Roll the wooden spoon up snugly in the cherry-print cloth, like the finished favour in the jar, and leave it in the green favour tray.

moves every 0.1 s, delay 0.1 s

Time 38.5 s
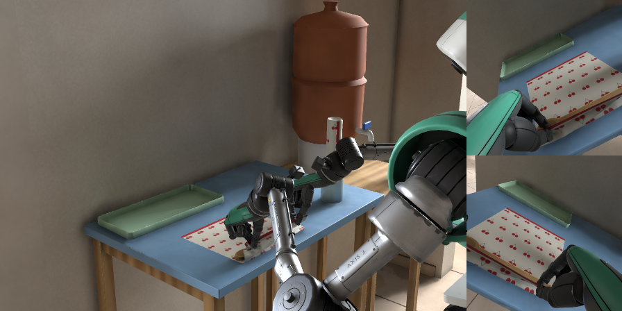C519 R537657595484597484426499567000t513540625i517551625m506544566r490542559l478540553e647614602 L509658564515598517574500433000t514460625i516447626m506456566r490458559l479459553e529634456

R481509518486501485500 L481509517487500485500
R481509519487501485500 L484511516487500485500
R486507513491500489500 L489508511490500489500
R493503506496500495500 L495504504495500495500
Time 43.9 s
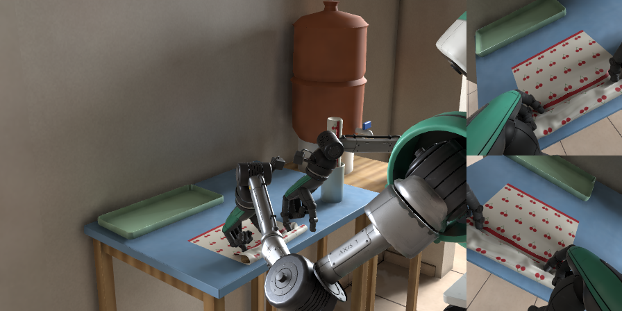C519 R541661590505593465429528565040t515509624i515584625m506543574r490540566l479539559e640612602 L514661561536593498571472436049t515497624i515410625m506456574r490460566l479461559e527631466

R512505488512499514500 L513506488513500514500
R510506490513500514500 L511507490513500514500
R509506491513500515500 L509508492513500515500
R507506493513500515500 L507509493513500515500
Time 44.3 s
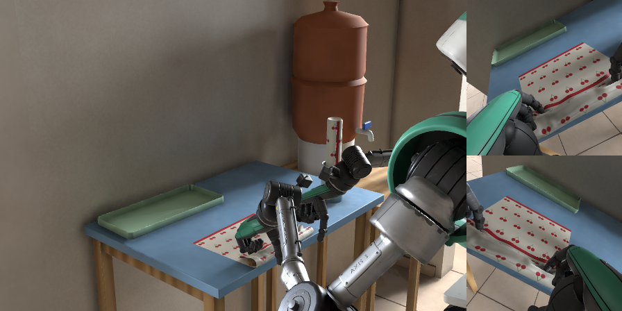C519 R545663586484597485426498567040t515509624i515584625m506543574r490540566l479539559e654616602 L518664557514597518574502433049t515497624i515410625m506456574r490460566l479461559e533637447

R506507494513500514500e519508495 L506510494513500514500
R504507496513500514500 L505510495513500514500
R502506497512499514500 L503510497512500514500
R502504498508499509500 L502506499508500509500
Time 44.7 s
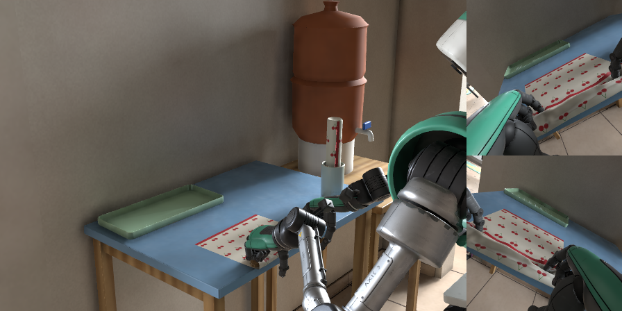C519 R546666585467594500428475565040t515509624i515585625m506543574r490540566l479539559e659619600 L519667555497594534572526435049t515497624i515410625m506456574r490460566l479461559e538639439

hold
hold
Le497498500
hold
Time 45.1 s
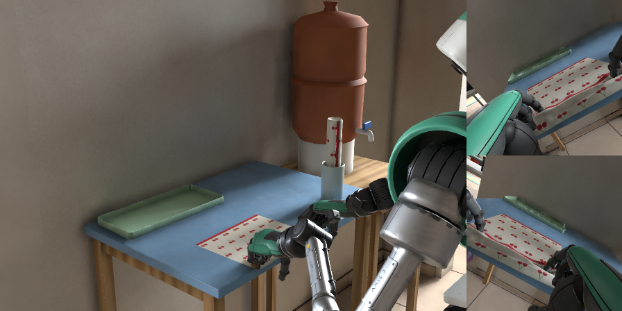C519 R546666585462592504429468563040t515509624i515584625m506543574r490540566l479539559e662621599 L519669556492592538570533437049t515497624i515410625m506456574r490460566l479461559e541640435

hold
hold
R498501501505500506500t500504500i500498500 L498499501500500501500t501497500i500502500
R497502502510500511500t500507500i500495500 L496499503501500501500t501492500i500508500
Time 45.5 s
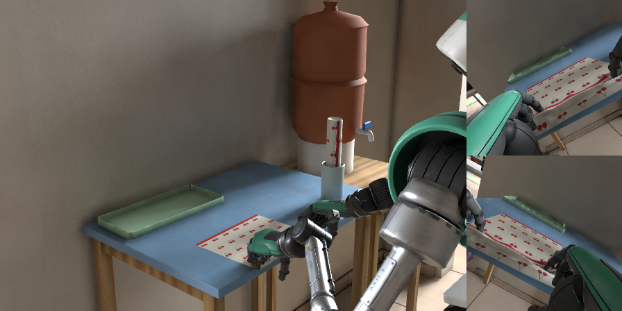C519 R546666585461592505430467563039t515509624i515584625m506543574r490540566l479539559e662621599 L519668556492592538570533437049t515497624i515410625m506456574r490460566l479461559e540639435

R498502501509500510500i500495500 L496499504501500501500t500488500i500512500
R499500501506500507500t500504500i500495500 L497498503t500488500i500512500
R499499501503500504500t500503500i500495500 L498498502501500501500t500489500i500512500
R499499501502500503500t500503500i500495500 L498499502502500501500t500491500i500512500
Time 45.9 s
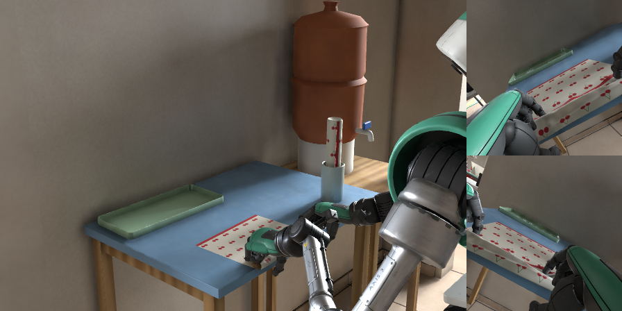C519 R545667586450585515435451558029t515517624i515577625m506543574r490540566l479539559e664624596 L517668557490591539569535437027t515482624i515425626m506456574r490460566l479461559e540640437

R499498501502500502500t500503500i500495500 L498499502502500502500t500492500i500510500
R499499501502500502500t500504500i500495500 L498500502501500502500t500492500i500506500
R500499500t500504500i500495500 L498500502t500499500i500505499
R500499500501500502500t500504500i500495500 L498499502t500495499i501509498m500500497r500499498l500500498
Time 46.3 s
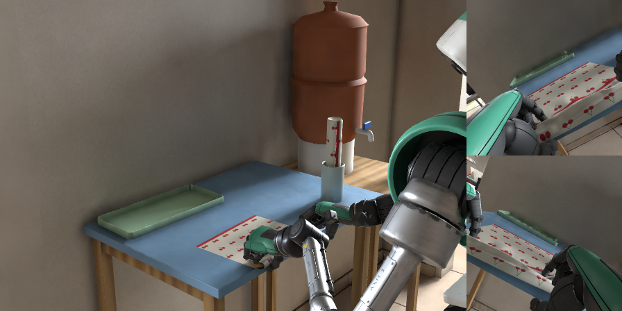C519 R544666586447583517436448557021t515521624i515572626m506543574r490540566l479539559e664625595 L517667558488590541569537438016t515475625i515432626m506456574r490460566l479461559e541640437

R500498500502500502500t500504500i500495500 L498498501499500499500t500496499r500500497
Rt500504500i500495500 L498497501496500496500t500497499i500506499m500500497r500500497l500500497
R500498500500500500500t500504500i500495500 L497495502489500488500m500500497r500500497
R499497501497500497500t500504500i500494500 L496493504482499479500l500499498
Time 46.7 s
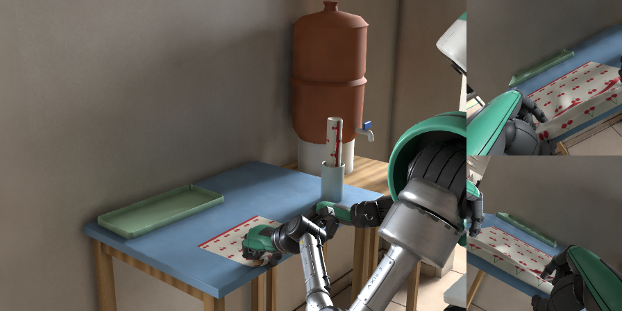C519 R544665586446582518437446556014t515526624i515566626m506543574r490540566l479539559e665625595 L516667558495594535571528436012t515474624i515436625m507456570r490460562l479461556e537639440

R497495504490501489500t500504500i500494500e490486511 L494492506476500472500m500500498r500499499
R495493506483501480500t500504500i500494500 L493492508473501469500
R494489507478500475500t500504500i501494500 L492493509472501468500t500498500
R493487507475500473500t500504500i501494500 L492494509472501469500t500497500i500503499
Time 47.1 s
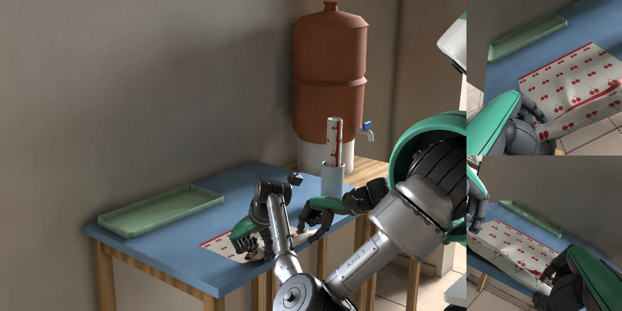C519 R543664587462593504430468564006t515530624i516559626m506543574r490540566l479539559e661621598 L515665559529596505573482434011t515473624i515438625m507456568r490459561l479460555e530634454

R492484507474500472500t500505500i501494500 L492495509474501471500t500497500i500503500r499499499
R492484507473500470500t500506500i501493499 L492497509476500473500t500497500i500504500m500500499l500500499
R492486507472500469500t500507500i501491498 L493499508482500480500t500497499r500499499
R491489507471500469500t500504499i501493498 L494501506489500488500t500498500r500500499
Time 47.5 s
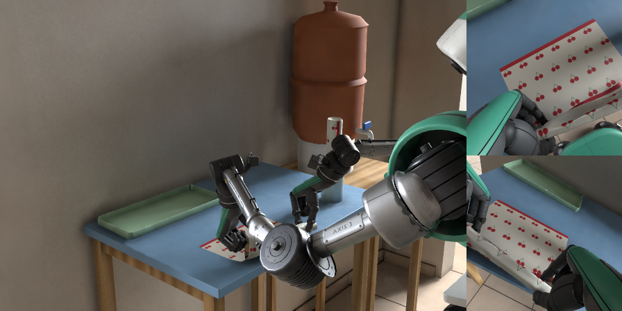C519 R542658590506593465429529565004t515531626i516557627m506543574r490540566l479539559e641611603 L512662562565570472553431451006t515470623i516441625m507456567r490458560l478460554e526621485

R491493507473500472500t501510497i502488496m500500498r500501498l500500499 L495502503
R492496506477500475500t501512496i502488496m500500497r500500497l500500497 L498501501499500499500t500502501i500498501m500500502r500501502l501500501
R495498503486500484500m500500497r500500497 Lt501500500i500498500m500500504r500501503l501501503
Rm500500497r500500497l501501497 Li500499500m500500504r500501504
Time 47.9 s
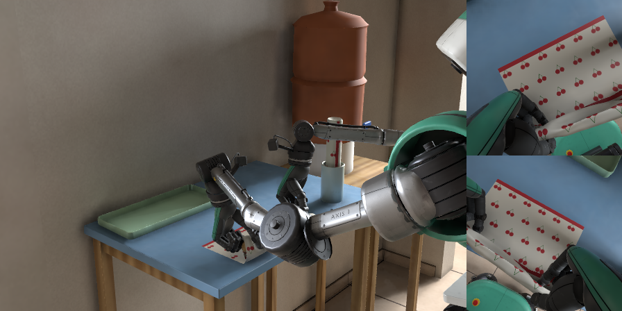C519 R539655591533572439445567549005t516528626i517552626m506543572r490540564l478539557e624607599 L511662563568566469550427454010t514473625i516441625m507456568r490459561l479460555e526618489

Rm500500497r500500497 Li500501500m500500503l500500503
Rt499515497m500500497l500501498 Lr500500502
Rm500500497r500501498 Lt500499500m499500501l500500501
Rm500501498l500500499 L499500499
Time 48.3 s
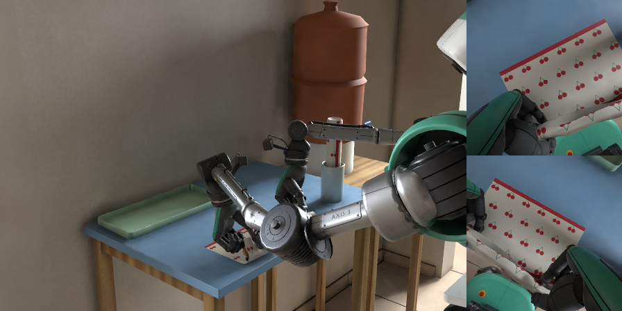C519 R539655591535570438446569548005t516528626i517552626m506543568r490540560l478540554e621606597 L511662563568566469550427454008t515471624i516441625m506456572r490460565l479461558e526618489

Lm500500501
Rr500501499 L499499498
hold
hold
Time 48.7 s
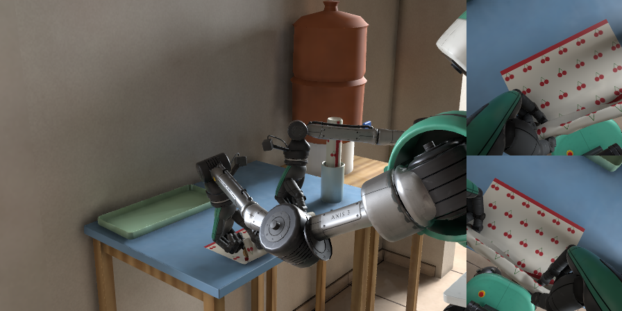C519 R539655591535570438446569548005t516528626i517552626m506544567r490541559l478540554e621606597 L511662562568566469550427454007t515471624i516441625m506456573r490459565l479461559e526618489

L500500500
hold
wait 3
R496502504499500499500 L499499501
R492505507498500499500 L498499502500500501500
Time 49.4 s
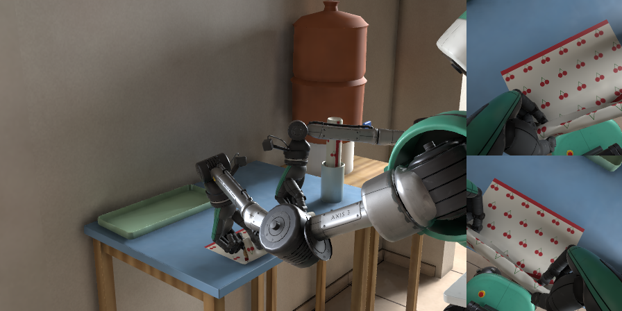C519 R539655591535570438447570548005t516528626i517552626m506544567r490542559l478540554e620606597 L511662563568566469550427454007t515471624i516441625m507456573r490459565l479461559e526618489

R490508509 L497500503
R489509510 L497500503501500501500
R489509511501500501500 L497499503
R490508510502500502500 L497499503501500501500
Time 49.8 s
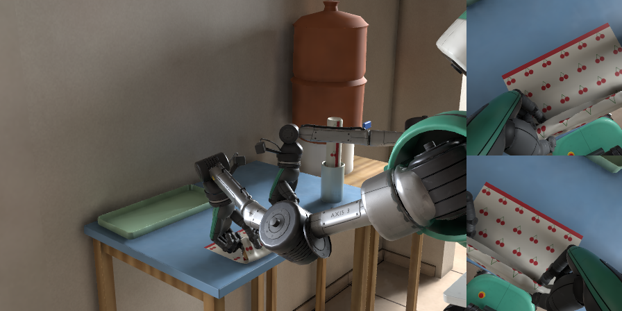C519 R535658595536569437447571547005t515528626i517552626m506544567r490542559l478540554e615605594 L510662564567567469551428453007t515471624i516441625m507456573r490459565l479461559e526617490

R492507508504500503500 L497500503501500501500
R493504505504500504500 L497500503501500501500
R496501503503500503500
hold
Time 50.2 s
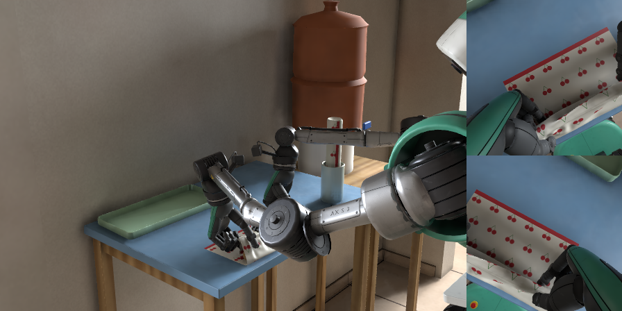C519 R531661598533573440444566550005t514528626i517552626m506544567r490542559l478540554e612605592 L508662565566569470552429452007t515471624i516441625m507456573r490459565l479461559e526616491

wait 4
L501499500
hold
hold
hold
R502492498505500506500t502511497i501495498e519501514 L498491502505500506500t500501500i500498500
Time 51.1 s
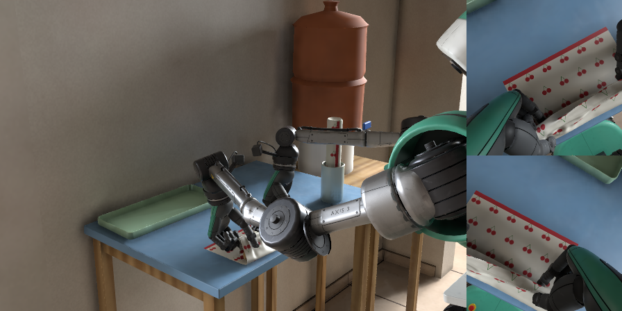C519 R531661598532573440444566550005t514528626i517552626m506544567r490542559l478540554e612605592 L508662565566569470552429452007t515471624i516441625m507456573r490459565l479461559e526616491

R504485496510500511500t501499499i499510502m500499503r500500502l500500502 L495484504511499512500t499509501i499488501m500500501r500500501l500500501
R505487496511500513500t501485499i498523502m500500506r500500504l500499504 L492486507513499515500t500517501i499478501
R502494498509500511500t501481499i498531500m500500506r500499504 L490492509513500514500t500518500i499478500r500500501
R501499499507500508500i499525498m500500505r500500503 L492495508511500512500
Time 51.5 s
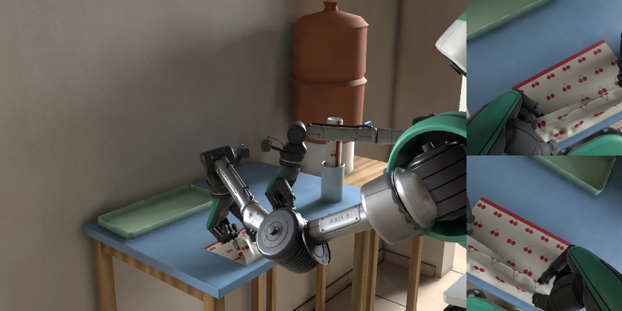C519 R532657597521584450436551558019t515521625i516565628m506544571r490541562l478540557e624606599 L505658568554582481562445444027t515483625i515425626m507456574r490460565l478461559e524621484

R502501498505500506500m500500502r500500502l500500502 L496494503508500509500
Rr500500502
R501500499501500501500l501500501
Rr500499501 L500499500
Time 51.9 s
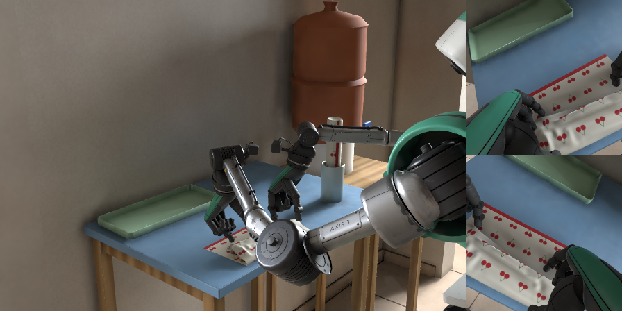C519 R532658597515588455433542561040t515509625i515584625m506544574r490541565l478539559e628607600 L504657569546588489567458439040t515491624i515416626m507456574r490460566l478461559e524622480

hold
R500499500
hold
hold
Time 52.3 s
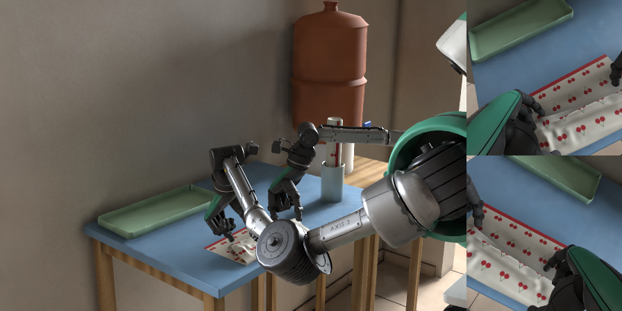C519 R532658597515588456433542561040t515509625i515584625m506544574r490540566l479539559e627607600 L504657569546588489567457439040t515491624i515416626m507456574r490460566l478461559e524622480

R501499500
hold
R500499500
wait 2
R502501498501500501500 L503494497501500501500
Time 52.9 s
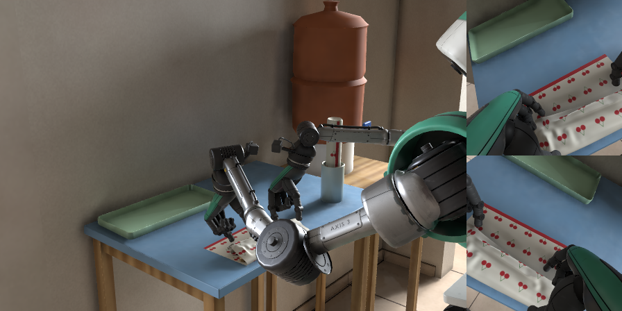C519 R532657597515588456433542561040t515509625i515584625m506544574r490540566l479539559e628607600 L504656569546588489567457439040t515491624i515416626m507456574r490460566l478461559e524622480

R503503497 L507489494502500502500
R503504497501500502500 L511489490502500502500
R503503497502500502500 L514494488
R503502498 L512500488501500501500
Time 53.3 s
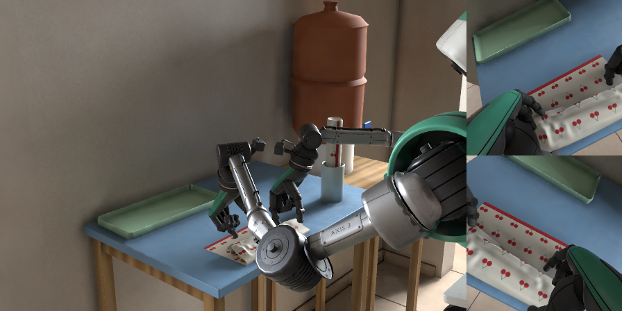C519 R533659596513589457432540561040t515509625i515584625m506544574r490540566l479539559e629608601 L507653567544590491568461438040t515491624i515416626m507456574r490460566l478461559e524624477

R502502498 L510506490
R501503499 L505511495
R501503499 L501514500
R501504500 L498515502
